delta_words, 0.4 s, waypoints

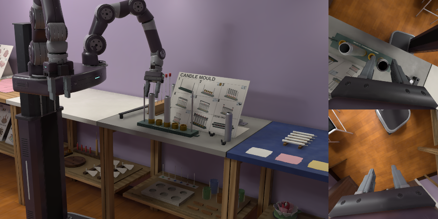R -371 334 1410, 0 100 0, 76 0 65, 47. L -61 478 2049, -14 90 -41, -94 0 34, 44. Base. Camera 649, 0 26 97, 100 -1 0

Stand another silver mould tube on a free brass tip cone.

R left 1 tipaway 0 L right 17 up 96 away 23 ccw 13 B500500500
